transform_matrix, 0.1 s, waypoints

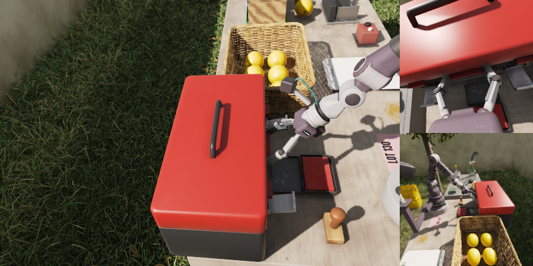R 327 -49 135, 71 0 -70, 0 -100 0, 70. Camera 356 408 636, 18 -69 -70, -98 -13 -13
matrix: 0.704 0.000 0.710 0.327 0.000 -1.000 0.000 -0.049 0.710 0.000 -0.704 0.135; gripper: 0.070

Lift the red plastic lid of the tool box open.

matrix: 0.704 0.001 0.710 0.318 0.000 -1.000 0.001 -0.049 0.710 -0.001 -0.704 0.145; gripper: 0.058
